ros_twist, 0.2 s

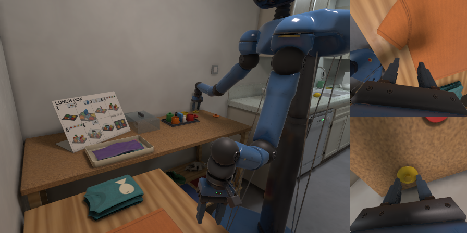R 311 -821 42, 7 -18 -98, 93 37 0, 39. L 404 529 49, 12 1 -99, 99 10 12, 47. Base. Camera 516 1019 516, -1 -96 -29, -100 0 2

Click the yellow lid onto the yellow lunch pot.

right_twist: {linear: {x: 0.000, y: -0.007, z: -0.044}, angular: {x: 0.00, y: 0.00, z: 0.00}}
right_gripper: {position: 0.036}
left_twist: {linear: {x: 0.000, y: 0.000, z: 0.000}, angular: {x: 0.00, y: 0.00, z: 0.00}}
left_gripper: {position: 0.047}
cmd_vel: {linear: {x: 0.000, y: 0.000}, angular: {z: 0.00}}
